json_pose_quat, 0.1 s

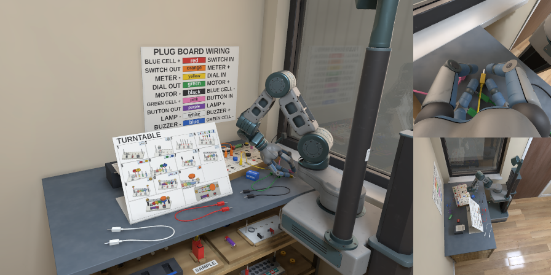R 384 -87 38, -48 -59 -65, -26 80 -54, 31, tips 0 -25 157, 25 0 158, 0 25 157, -25 0 158. Base. Camera -468 866 610, 81 -49 -33, -51 -86 2
{"arm": {"position": [0.384, -0.087, 0.038], "rotation": [0.279, 0.046, -0.908, 0.309], "gripper": 0.031, "thumb": [0.000, -0.025, 0.157], "index": [0.025, 0.000, 0.158], "middle": [0.000, 0.025, 0.157], "ring": [-0.025, 0.000, 0.158]}, "base": [0.000, 0.000, 0.000]}

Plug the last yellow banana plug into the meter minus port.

{"arm": {"position": [0.384, -0.087, 0.027], "rotation": [0.277, 0.046, -0.909, 0.308], "thumb": [0.000, -0.025, 0.158], "index": [0.026, 0.000, 0.158], "middle": [0.000, 0.026, 0.157]}}
